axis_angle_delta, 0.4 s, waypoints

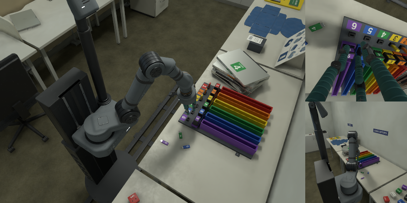R 370 433 126, 15 21 -97, -87 49 -3, 33. Base. Camera 591 -326 1192, -33 51 -79, 84 54 0

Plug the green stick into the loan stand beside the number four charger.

position: 0.9 -7.1 -1.9; rotation: 0.45 0.85 -0.29 26.0
base: 0.0 0.0 0.0
